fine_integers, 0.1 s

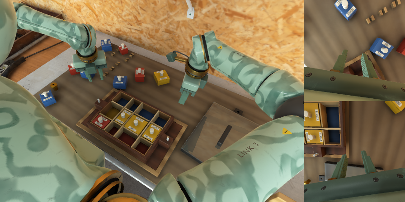R 538 -133 135, -5 14 -99, 97 25 -1, 36. L 462 221 106, 11 12 -99, 72 -69 0, 36. Base. Camera 114 -270 639, 53 34 -78, 54 -84 0
53819,-13313,13471,-18508,-23782,-1272,3580,46194,22091,10569,-28160,-12030,-2358,3565,0,0,0

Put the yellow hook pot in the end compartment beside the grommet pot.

57297,-9059,12768,-21481,-20847,-2164,3580,48150,27264,10586,-30000,-8473,-1276,3564,-5,-12,-2
